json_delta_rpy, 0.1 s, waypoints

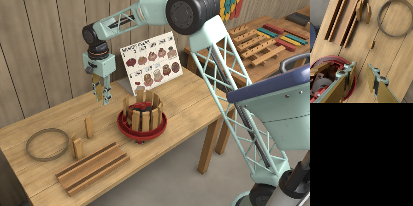R 851 150 231, 0 -1 -100, 97 26 -1, 32. Base. Camera -66 687 1096, 55 -53 -64, -66 -75 6

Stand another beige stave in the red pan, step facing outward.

{"arm": {"position": {"x": 11.4, "y": 68.2, "z": -23.6}, "rotation": {"roll": 0.8, "pitch": -0.2, "yaw": -4.1}}}
